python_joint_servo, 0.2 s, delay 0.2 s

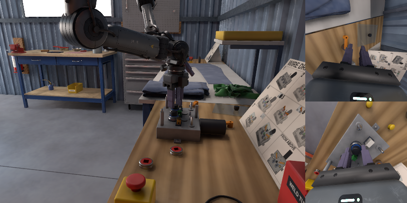R joints -5 2 -55 88 23 -83 72, 253 35 87, 0 0 -100, 64 76 0, 33. L joints -2 62 -72 118 36 -45 -57, 305 272 157, 62 0 -79, 74 -35 58, 24. Torso joints 714. Base. Camera 291 -775 359, -15 94 -31, 99 16 0
right.servo_j([-0.087, 0.041, -0.955, 1.542, 0.407, -1.447, 1.251])
right.gripper.move(0.033)
left.servo_j([-0.040, 1.075, -1.258, 2.056, 0.621, -0.787, -0.992])
left.gripper.move(0.024)
torso.move(0.714)
base.move(0.000, 0.000, 0.000)

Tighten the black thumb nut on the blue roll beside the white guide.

right.servo_j([-0.065, 0.080, -0.911, 1.561, -0.012, -1.452, 0.760])
